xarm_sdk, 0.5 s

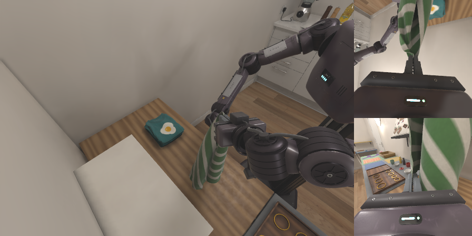R 527 114 1023, 2 100 -9, 100 -2 0, 2. L 579 149 1343, 7 -86 -50, 100 9 0, 2. Base. Camera 729 468 1725, -2 -66 -75, -100 6 -3
right.set_servo_cartesian([527.2, 114.4, 1022.6, 179.3, -84.8, 89.7])
right.set_gripper_position(15)
left.set_servo_cartesian([579.2, 149.3, 1343.0, -180.0, 60.0, 94.9])
left.set_gripper_position(14)
base.move(0.0, 0.0, 0.0)

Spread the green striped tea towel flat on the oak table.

right.set_servo_cartesian([527.5, 113.8, 1022.5, 178.8, -84.9, 90.1])
right.set_gripper_position(0)
left.set_servo_cartesian([579.3, 148.6, 1343.2, -180.0, 60.0, 94.9])
left.set_gripper_position(0)
base.move(4.1, 42.5, -5.1)
